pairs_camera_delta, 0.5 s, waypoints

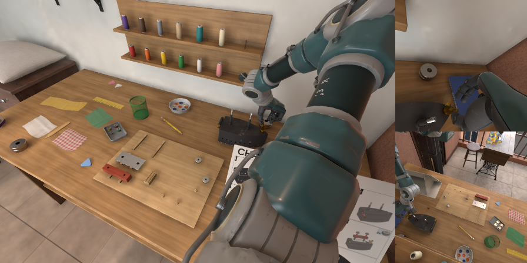R 278 -44 767, 2 72 69, 93 -26 25, 25, tips 15 27 124, 24 67 125, 6 66 125, -10 40 66, -21 39 60. Base. Head -60 45. Camera 658, 0 -71 -71

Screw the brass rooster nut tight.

rotation rx=-0.7 ry=-44.4 rz=-43.1 grip=+1 thumb thumb_x=+0 thumb_y=+0 thumb_z=+0 index index_x=+0 index_y=+0 index_z=+0 middle middle_x=+0 middle_y=+0 middle_z=+0 ring ring_x=+0 ring_y=+0 ring_z=+0 little little_x=+0 little_y=+0 little_z=+0 | base forward=+0 left=+0 turn_left=+0.0
